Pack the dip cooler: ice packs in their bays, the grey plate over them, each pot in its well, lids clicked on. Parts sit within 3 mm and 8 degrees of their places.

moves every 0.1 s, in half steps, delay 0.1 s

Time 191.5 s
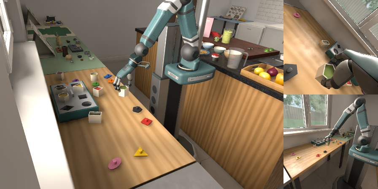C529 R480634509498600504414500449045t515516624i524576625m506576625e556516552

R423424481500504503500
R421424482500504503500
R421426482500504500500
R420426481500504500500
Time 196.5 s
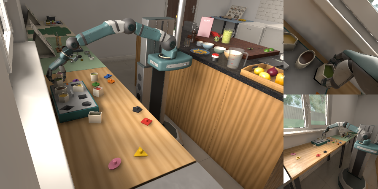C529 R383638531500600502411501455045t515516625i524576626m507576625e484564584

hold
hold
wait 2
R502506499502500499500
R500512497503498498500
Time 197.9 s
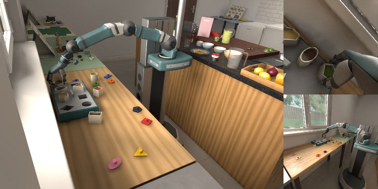C529 R383643530500600502411501454046t515516625i524576626m507576625e483567583

R502502499t501509499i499496500m500496500
Rt499500500i500500501m500499500
R500502500t500498500i500502500m500502500
Rt500496500i500504500m500504500
Rt500493500i500508499m500508500
Rm500507500
Rt500497500m500504500
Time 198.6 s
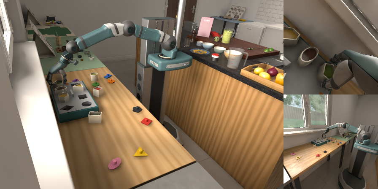C529 R383643530501600502411502454057t515510625i524582626m507582625e483568583

Ri500501500
Rt500501500
hold
R500488500
R500470500
R516456501501496502500
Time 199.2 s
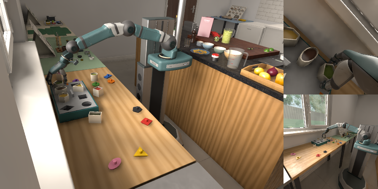C529 R383642530501600502411502454061t515509625i524585625m507585625e483567583

R545450503505490504500
R574458504508482504500t500502500i499499500m500498500
R595476506510478507500t500507499i499496500m500496499
R603492507510474507500t500502500i500498500m500498500
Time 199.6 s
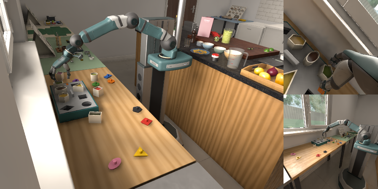C529 R391633531498600505415501448060t515509625i524585625m507584625e490553585

R606498507512474509500t500499500m500501500
R606500507512474509500i500501500
R608500506512472509500m500501500
R608502506510472507500
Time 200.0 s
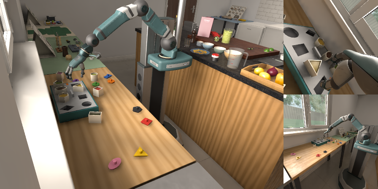C529 R413632532489599512426499432057t515511625i524582625m507583625e504535588

R608506506509474508500
R598522506509476508500
R581544504506480508500
R554554502504486505500
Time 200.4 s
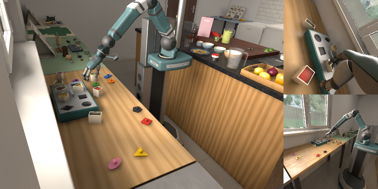C529 R435633534479596515441499419057t515511625i524583625m507583625e516526590

R526550501
R508534497502498499500
R500516497
hold
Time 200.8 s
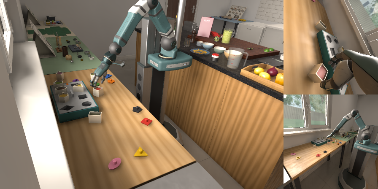C529 R442643534475596515446500416057t515511625i524583625m507583625e515527588

hold
hold
hold
R502516499
R502532499t500505500i500495500m500495500
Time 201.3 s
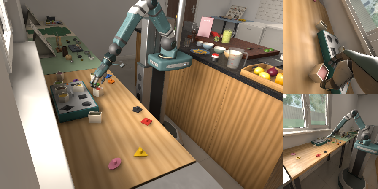C529 R442644534476596516446500416057t515511625i524583625m507583625e515527588

R500538500
R500534500i500495500m500495500
R500522500t500504500i500495500m500495500
Rt500504500i500495500m500495500
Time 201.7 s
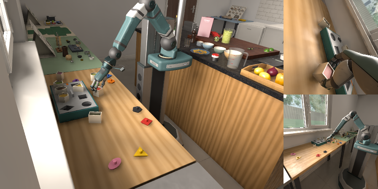C529 R442651534476596516446500416049t515515625i524578625m507579625e511531585

Rt500504500i500495500m500495500
Rt500501500i500499500m500499500
Rt500507499i500498499m500498499
Rt501513498i500495499m500495499
Rt501517497i499493499m499493498
R500496500t501515497
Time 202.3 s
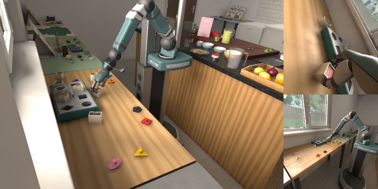C529 R442652534476596516446500416042t515518625i524575625m507575625e511531585

R500482500t501516497i499491499m500491498
R500462500m500491498
R494436502
R486416505500502500500
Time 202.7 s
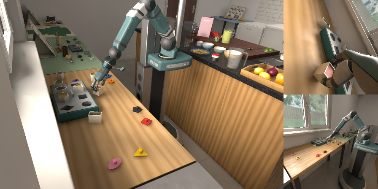C529 R442648534476596515446500416041t516519624i524574626m507575625e513529586

R476406508500504500500
R468406511500506500500
R464408515500508500500
R459408516500508500500
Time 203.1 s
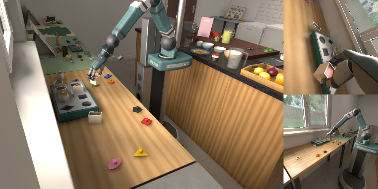C529 R437629536476596516444500417041t516518624i524574626m506574625e519523593

R459408516500506500500
R459410516500506500500
R459412516500506500500
R462418516500506500500
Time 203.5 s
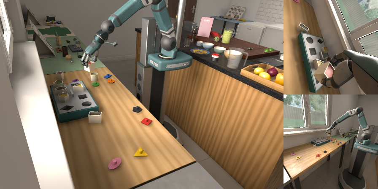C529 R429610539477596517440500420041t516518624i524574626m506574625e523520598

R471436512
R480456507500502500500
R489478506500502500500
hold
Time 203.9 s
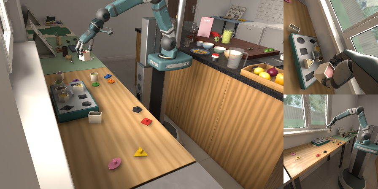C529 R423596541477596518437500422041t516518624i524574626m506574625e523519599

hold
hold
hold
hold
B502500500
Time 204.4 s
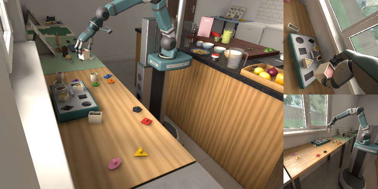C529 R422595542478596518437500422041t516518624i524574626m506574625e523519599

B509500500
B519500499
B529500498
B537500497
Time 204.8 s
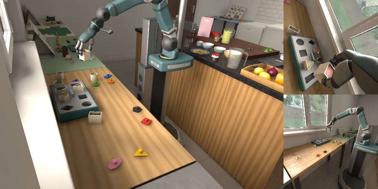C529 R425595537478596518437500422041t516518624i524574626m506574625e525519596

B545500496
B553500495
B560500495
B565500495
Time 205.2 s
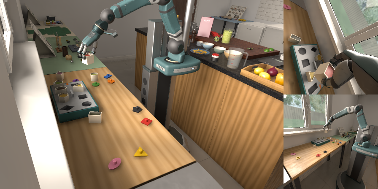C529 R433595520478596518436500423041t516518624i524574626m506574625e533519580

B567500495
B569499494
B570499494
B569500496
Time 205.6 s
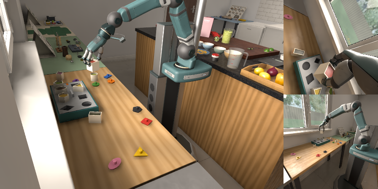C529 R445595497478596519435500424041t516518624i524574626m506574625e546519555

B566500497
B562500495
B557500495
Rt500516497 B550500497
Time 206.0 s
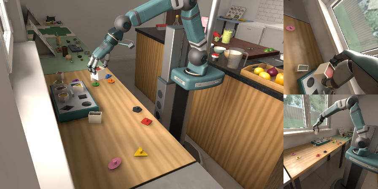C529 R456595473478596519434500425041t516518624i524574626m506574625e558519529

B542500497
B534500497
B525500498
B514500499
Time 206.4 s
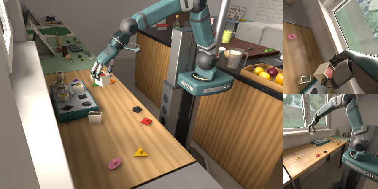C529 R463595458478596519433500426041t515519624i524574626m506574625e565519512

hold
hold
hold
hold
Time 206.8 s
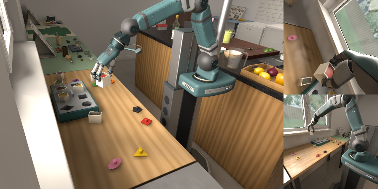C529 R463595457479596519433500426041t515519624i524574626m506574625e567519509

hold
hold
R488510514500504500500
R474522532500508500500
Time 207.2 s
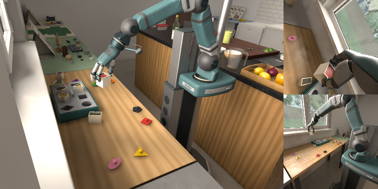C529 R463595457478596519433500426041t515519624i524574626m506574625e567519509

R456538551500512500500
R444548568500516500500
R439552574498518501500
R437554576498518501500
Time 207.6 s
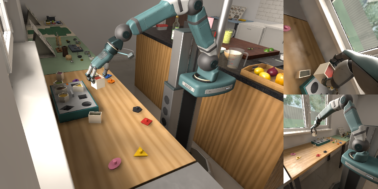C529 R453604469481596521426500433041t515519624i524574626m506574625e561522510

R437554578498518501500
R435554580498518501500
R435554580498518501500
R437552578498516501500
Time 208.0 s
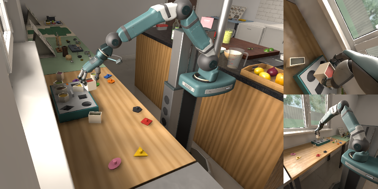C529 R440616485484596522417499443041t515519624i524574626m506574625e550528513

R440554576500514500500
R445556570500514500500
R456554554500510503500
R469550539500508503500
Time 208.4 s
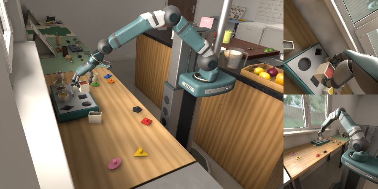C529 R428628500487596523412499453041t515519624i524574626m506574625e539537517

R484546522
R493540510
R498524504
hold
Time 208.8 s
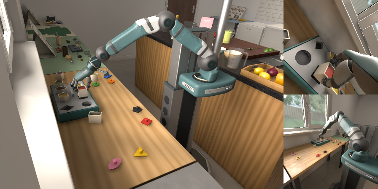C529 R425637504487596523411499455041t515519624i524574626m506574625e533543518

hold
hold
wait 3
R500506500
R500512500
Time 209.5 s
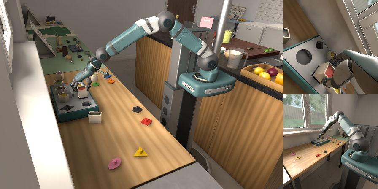C529 R425638504486596524411498455041t515519624i524574626m506574625e533544518

R500514500
R500514500
R501516502
R500518500
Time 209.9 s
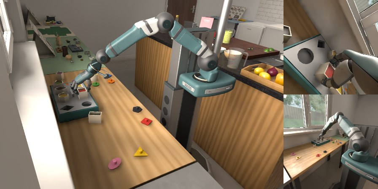C529 R425641504486596524411498455041t515518624i524574626m506574625e532545518

R500512500
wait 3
Rt500508499i500495499m500496499
Rt499500500i500499500m500499500
Rt500498500i500502500m500502500
Rt500496500i500504500m500504500
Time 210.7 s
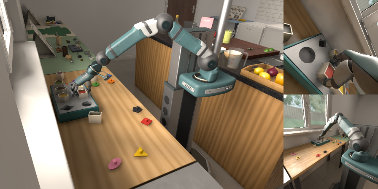C529 R425643504486596524411498455042t515517624i524574626m507575625e531546518

Rt500494500i500508500m500507500
hold
Rt500497500i500504500
Rt501500500m500501500
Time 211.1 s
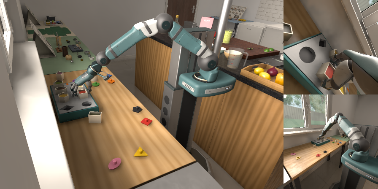C529 R425643504486596524411498455054t515512625i524582626m507581626e531546518

Ri500499500
hold
R500488500
R500468500
R504442495496504498500
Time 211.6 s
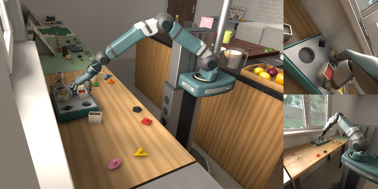C529 R425641504486596524411498455055t515512624i524582626m507582626e532546518

R508418487491508494500
R512402476487514492500t500490500i500510500m500509500
R516398468483518491500
R519402463480522490500
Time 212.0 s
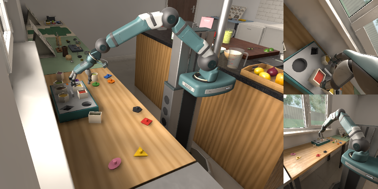C529 R427623500491598517407499462064t515507625i524587626m507587626e537539518

R521404461478524491500
R519418468481522495500
R513438475486516495500
R508464484492510496500
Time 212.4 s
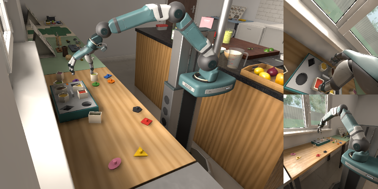C529 R431604493498600503403499478074t515502625i524591626m507591626e544533517

hold
R500498497
R500500500500500500500
R500500500
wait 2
R500502500
hold
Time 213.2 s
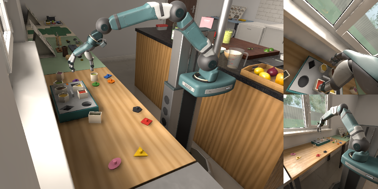C529 R432601491499600501402499481074t515502624i524591626m507591625e545532516

hold
hold
B505500501
B517500505
